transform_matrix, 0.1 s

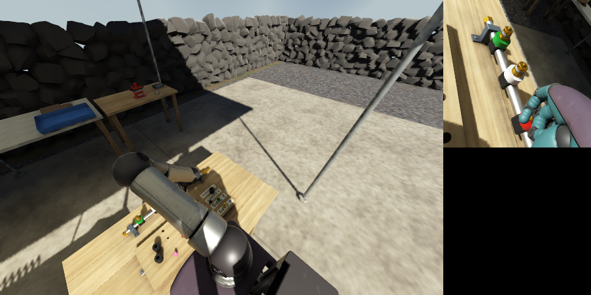R 494 -43 67, 0 0 -100, 68 73 0, 19, tips 17 23 106, 17 71 107, 7 43 73, -10 40 64, -21 39 59. Base. Camera 1 94 886, 51 -53 -68, -72 -69 0
matrix: -0.729 0.685 0.003 0.494 0.685 0.729 -0.001 -0.043 -0.003 0.002 -1.000 0.067; gripper: 0.019; thumb: 0.017 0.023 0.106; index: 0.017 0.071 0.107; middle: 0.007 0.043 0.073; ring: -0.010 0.040 0.064; little: -0.021 0.039 0.059
base: 0.000 0.000 0.000

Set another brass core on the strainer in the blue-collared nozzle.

matrix: -0.729 0.684 0.000 0.435 0.684 0.729 0.000 -0.060 0.000 0.000 -1.000 0.053; index: 0.017 0.072 0.108; middle: 0.007 0.043 0.074; ring: -0.010 0.040 0.066; little: -0.021 0.039 0.060
